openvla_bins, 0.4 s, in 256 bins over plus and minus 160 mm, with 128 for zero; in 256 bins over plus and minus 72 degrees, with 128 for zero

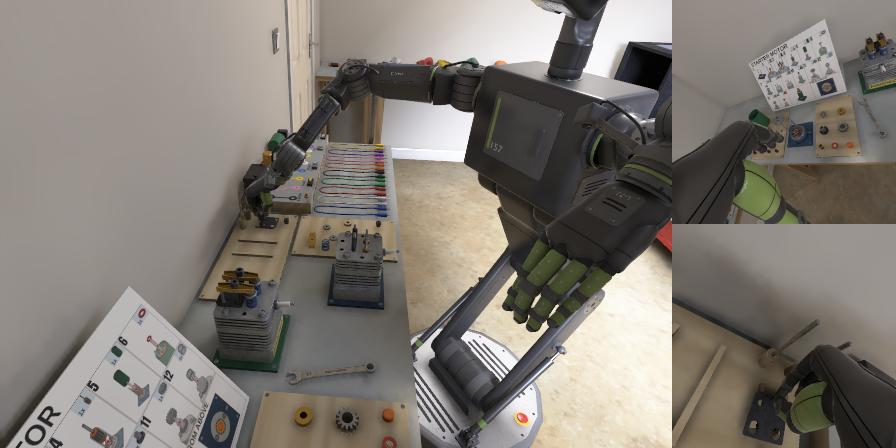R -218 -24 1137, 2 83 56, -96 -14 25, 0, tips 16 43 121, 17 51 122, 7 44 71, -10 40 64, -21 39 58. L 252 77 451, -2 83 56, 90 -23 36, 96, tips 15 12 123, 21 -106 124, 4 -106 125, -13 -107 122, -28 -104 102. Base. Camera 652, 2 -83 -56

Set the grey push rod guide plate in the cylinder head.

128 129 129 128 128 128 20 126 111 134 125 145 135 128 128 131 128 128 130 128 128 130 128 128 128 128 128 128 255 128 128 128 128 128 128 128 128 128 128 128 128 128 128 128 128 128 128
